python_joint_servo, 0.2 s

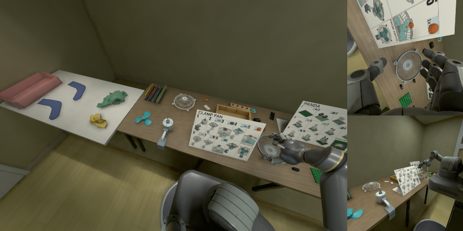R joints 112 112 113 134 -130 108 -5, 435 -271 215, 53 8 -85, 83 -27 49, 93, tips 0 -61 176, 30 55 178, 0 55 178, -30 55 178. Torso joints 810. Base. Camera 11 180 851, 58 20 -79, 32 -95 0
arm.servo_j([1.962, 1.951, 1.970, 2.335, -2.271, 1.890, -0.085])
arm.gripper.move(0.093)
arm.move_thumb(0.000, -0.061, 0.176)
arm.move_index(0.030, 0.055, 0.178)
arm.move_middle(0.000, 0.055, 0.178)
arm.move_ring(-0.030, 0.055, 0.178)
torso.move(0.810)
base.move(0.000, 0.000, 0.000)

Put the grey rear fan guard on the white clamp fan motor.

arm.servo_j([1.957, 1.936, 1.897, 2.234, -2.324, 1.895, -0.273])
arm.gripper.move(0.091)
arm.move_thumb(0.000, -0.059, 0.176)
arm.move_index(0.030, 0.056, 0.178)
arm.move_middle(0.000, 0.056, 0.178)
arm.move_ring(-0.030, 0.056, 0.178)
torso.move(0.811)
